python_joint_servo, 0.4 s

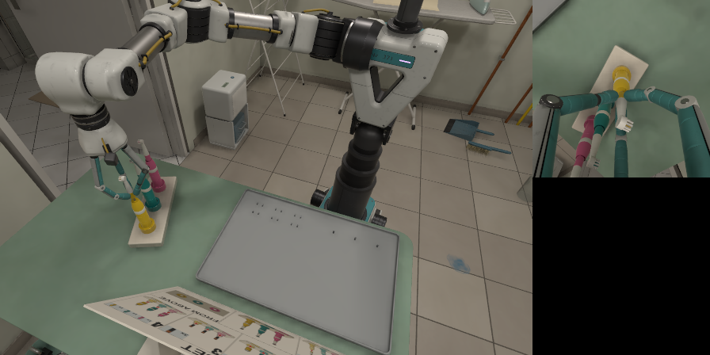R joints 114 49 -105 76 102 -92 82, 680 -414 177, -1 0 -100, 55 -83 0, 9, tips 0 -11 199, 9 5 199, -10 6 199. Torso joints 270. Base. Camera 912 95 704, -60 -35 -72, -51 86 1
arm.servo_j([1.998, 0.856, -1.841, 1.327, 1.773, -1.608, 1.433])
arm.gripper.move(0.009)
arm.move_thumb(0.000, -0.011, 0.199)
arm.move_index(0.009, 0.005, 0.199)
arm.move_middle(-0.010, 0.006, 0.199)
torso.move(0.270)
base.move(0.000, 0.000, 0.000)

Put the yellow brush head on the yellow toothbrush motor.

arm.servo_j([1.979, 0.861, -1.842, 1.334, 1.764, -1.589, 1.436])
arm.gripper.move(0.000)
arm.move_thumb(0.000, -0.006, 0.198)
arm.move_index(0.000, 0.002, 0.196)
arm.move_middle(-0.001, 0.001, 0.196)
